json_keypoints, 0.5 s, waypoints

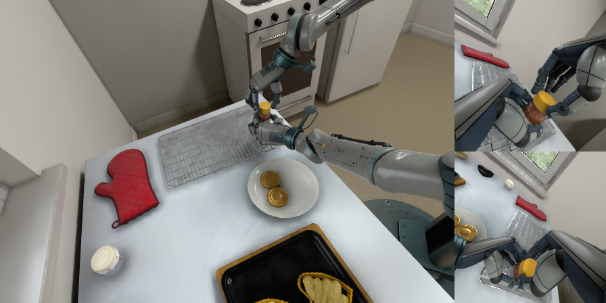R 667 80 902, 0 0 -100, 86 50 0, 36, tips 15 21 122, 21 69 123, 4 74 123, -13 69 119, -27 71 108. L 679 74 853, 48 -83 -28, -87 -48 -6, 33, tips 14 -18 122, 26 -65 123, 3 -67 123, -14 -69 120, -28 -62 108. Camera 502 616 1352, 35 -56 -75, -92 -37 -15
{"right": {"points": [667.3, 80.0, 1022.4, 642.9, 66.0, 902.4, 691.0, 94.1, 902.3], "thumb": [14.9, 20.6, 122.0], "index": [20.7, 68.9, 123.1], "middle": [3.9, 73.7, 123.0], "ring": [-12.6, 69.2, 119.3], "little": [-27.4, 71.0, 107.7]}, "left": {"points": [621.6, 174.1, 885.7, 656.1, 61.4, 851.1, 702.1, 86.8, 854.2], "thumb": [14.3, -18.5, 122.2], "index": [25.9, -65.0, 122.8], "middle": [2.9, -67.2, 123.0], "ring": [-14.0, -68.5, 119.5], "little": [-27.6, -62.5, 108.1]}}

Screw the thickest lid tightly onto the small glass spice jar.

{"right": {"points": [668.2, 80.3, 1022.6, 652.1, 76.6, 902.6, 685.1, 83.3, 902.7], "thumb": [19.0, 54.9, 109.0], "index": [20.1, 47.5, 117.4], "middle": [3.9, 62.8, 119.9], "ring": [-12.6, 64.2, 119.3], "little": [-27.4, 66.0, 107.7]}, "left": {"points": [621.2, 174.3, 886.3, 662.2, 65.1, 852.2, 695.1, 83.3, 854.4], "thumb": [19.2, -66.8, 99.2], "index": [20.8, -42.3, 114.8], "middle": [3.9, -51.2, 116.0], "ring": [-13.6, -63.2, 118.3], "little": [-27.7, -62.3, 108.1]}}
